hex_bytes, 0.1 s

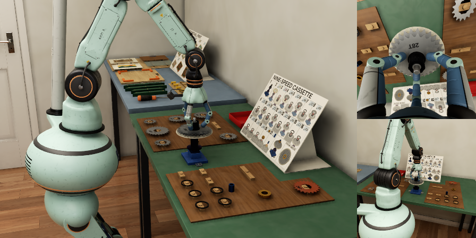R 54 578 1574, -1 100 0, 42 0 91, 49, tips 0 -33 146, 27 16 146, -28 16 146. Base. Camera 718, 0 33 94, 100 1 0

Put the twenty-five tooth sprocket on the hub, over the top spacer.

80D80671F8008008004758007817F787E8467F97848457FA800800800
